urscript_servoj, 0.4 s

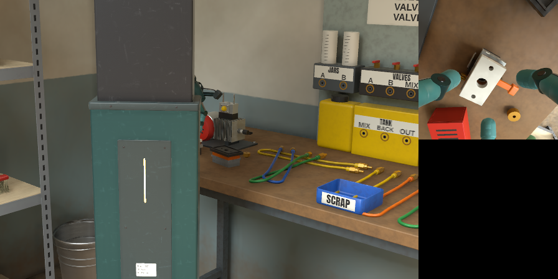R joints 3 -2 95 -27 -62 -136, 416 -62 78, 0 0 -100, -75 66 0, 68, tips 0 -43 152, 37 21 152, -36 21 152. Torso joints 818. Base. Camera -1410 -170 505, 97 2 -24, 3 -100 1
servoj([0.0532, -0.0419, 1.6634, -0.4683, -1.0897, -2.3651])
rq_move(137)
set_thumb([0.000, -0.043, 0.152])
set_index([0.037, 0.021, 0.152])
set_middle([-0.036, 0.021, 0.152])
set_torso([0.818])
set_base([0.000, 0.000, 0.0000])

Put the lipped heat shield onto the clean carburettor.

servoj([0.0535, -0.0388, 1.6284, -0.4758, -1.0614, -2.3491])
rq_move(138)
set_thumb([0.000, -0.041, 0.152])
set_index([0.036, 0.021, 0.152])
set_middle([-0.035, 0.020, 0.152])
set_base([0.000, 0.000, -0.0001])
